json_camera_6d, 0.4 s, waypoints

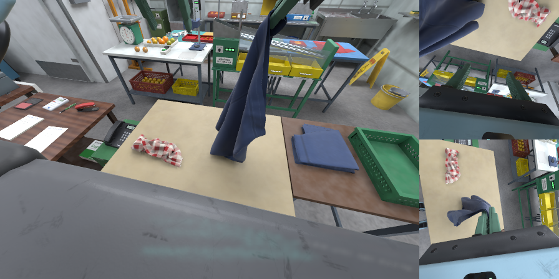R 143 -273 317, -33 14 93, 13 -97 19, 4. L -94 -276 332, 12 23 97, -97 -16 16, 80. Base. Camera 636, 0 -64 -77
{"right": {"position": [0.143, -0.273, 0.317], "rotation": [-0.935, -0.184, -0.304, 0.130, -0.973, 0.189], "gripper": 0.004}, "left": {"position": [-0.094, -0.276, 0.332], "rotation": [-0.194, 0.960, -0.203, -0.974, -0.163, 0.160], "gripper": 0.080}, "base": [0.000, 0.000, 0.000]}

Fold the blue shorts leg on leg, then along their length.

{"right": {"position": [0.146, -0.278, 0.316], "rotation": [-0.965, 0.024, -0.262, -0.049, -0.995, 0.092], "gripper": 0.005}, "left": {"position": [-0.111, -0.263, 0.337], "rotation": [-0.250, 0.955, -0.162, -0.956, -0.217, 0.195], "gripper": 0.080}, "base": [0.000, 0.000, 0.000]}
